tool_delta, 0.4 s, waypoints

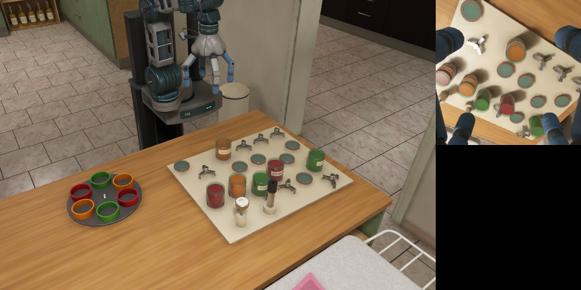R -28 527 1105, -1 100 -4, 95 2 30, 128, tips 0 -72 157, 74 0 157, 0 74 157, -74 0 157. Base. Camera 847, 0 58 81, 100 0 0

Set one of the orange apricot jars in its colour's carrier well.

R492515534499498511463t500520500i481500500m500481500r519500500 B500500500
